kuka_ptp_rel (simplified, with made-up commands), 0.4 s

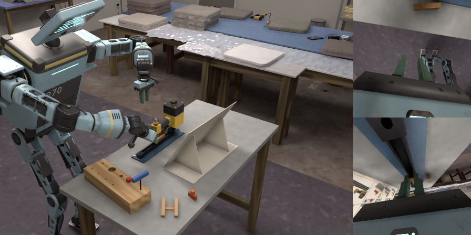R joints 97 1 -102 59 -68 36 -42, 550 148 48, 5 67 -74, -100 8 0, 12. L joints 95 76 -79 130 84 -89 45, 361 339 146, 1 0 -100, -16 -99 0, 29. Torso joints 451. Base. Camera 1429 -1145 1042, -44 76 -48, 86 51 2

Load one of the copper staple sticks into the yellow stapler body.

R: PTP_REL {A1 0.00, A2 -0.03, A3 -0.01, A4 -0.06, A5 0.00, A6 0.03, A7 0.00}
R: GRIP(26.8)
L: GRIP(22.2)
